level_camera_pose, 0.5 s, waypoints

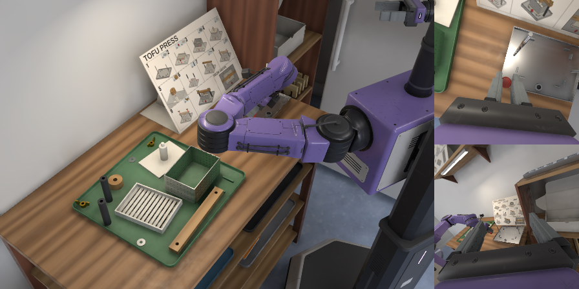R 530 677 1308, -99 7 15, 16 18 97, 94. L 119 946 1125, -36 91 20, 51 1 86, 21. Base. Camera 1055, 0 70 71, 100 0 0
R632669577401507515516518597094 L530737531464591520551501586021 B500500500

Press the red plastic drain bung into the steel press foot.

R633669577401507515516518597094 L548744552471591530572500569000
